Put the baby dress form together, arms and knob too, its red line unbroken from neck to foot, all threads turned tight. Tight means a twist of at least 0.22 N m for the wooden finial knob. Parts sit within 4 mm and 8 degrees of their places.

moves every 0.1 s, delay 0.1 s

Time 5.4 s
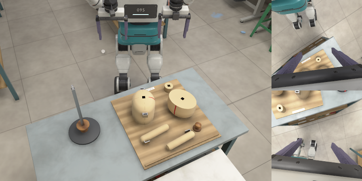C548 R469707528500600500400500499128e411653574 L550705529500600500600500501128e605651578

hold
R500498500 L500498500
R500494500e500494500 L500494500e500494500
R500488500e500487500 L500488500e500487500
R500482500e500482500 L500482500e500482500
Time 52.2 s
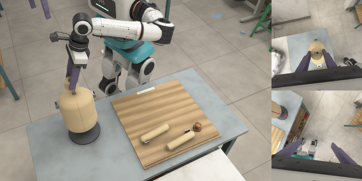C548 R382666524500600500429500570128e374611598 L434683418469594487462500592050e525640446

L500515500
L501515500
L501514500
L500514500
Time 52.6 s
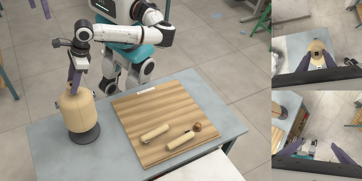C548 R382666524500600500429500570128e374611598 L434690418469594487462500592050e526642445

L500512500
L500509500
hold
L500501500
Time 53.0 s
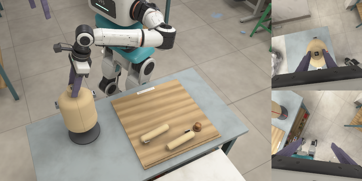C548 R382666524500600500429500570128e374611598 L434693418469594487462500592050e527644445

hold
hold
L500500500500500500518
hold
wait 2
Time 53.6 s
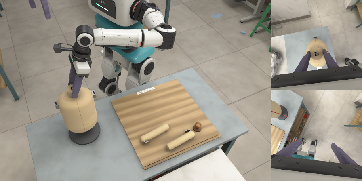C548 R382666524500600500429500570128e374611598 L434693418469594487462500592068e527644444

L500499500
L502494501
L506487502
L513484502
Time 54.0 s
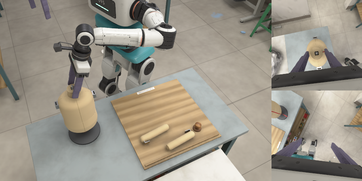C548 R382666524500600500429500570128e374611598 L436690419469594487462500592068e528643445

L522485502500500500488
L537494501
L550505501e544512509
L557515500
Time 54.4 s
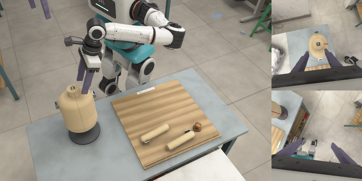C548 R382666524500600500429500570128e374611598 L451688419469594487462500592068e541646448

L558521500501501498500
L558525500501502496500
L557527500501503495500
L557529501501503495500
